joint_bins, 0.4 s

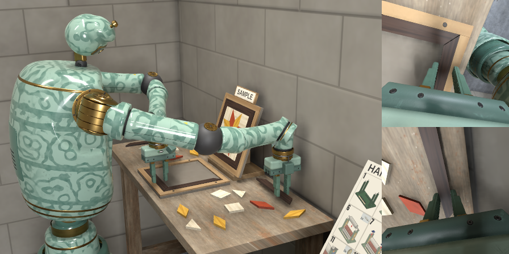R joints 81 25 -68 41 101 -104 -42, 650 -308 826, -1 0 -100, 100 -3 -1, 24. L joints 95 3 -106 112 -128 92 -6, 319 -41 836, 0 0 -100, -100 0 0, 32. Torso joints 274. Base. Camera -174 -1552 1512, 36 88 -30, 92 -39 -3

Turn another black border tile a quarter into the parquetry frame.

119 173 125 231 152 102 195 1 132 159 131 148 127 132 148 89 128 128 128 128
